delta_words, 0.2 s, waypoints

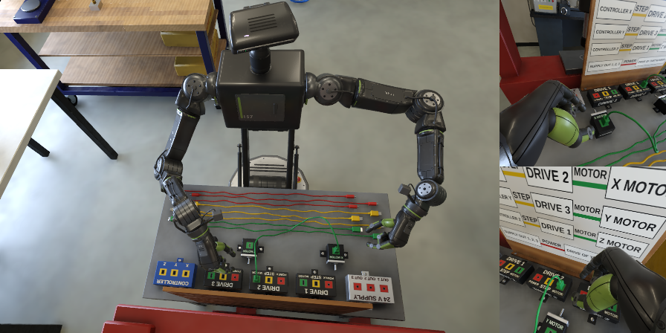R -131 972 179, 55 84 -4, -4 -2 -100, 16, tips 15 25 125, 15 68 125, 7 44 72, -10 40 65, -22 39 58. L 310 978 249, -68 74 5, 11 3 99, 16, tips 15 -25 124, 15 -69 125, 7 -43 74, -10 -41 66, -21 -39 60. Base. Camera 1137, -7 88 47, 100 8 0

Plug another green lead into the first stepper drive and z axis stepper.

R left 26 up 5 away 30 tipaway 1 tipleft 8 close 1t501500500i500500500m500500501r500500501l501500501 L right 8 down 3 away 5 tipright 10 close 1t500500500i500500500m500500500r500500499l500500500 B500500500
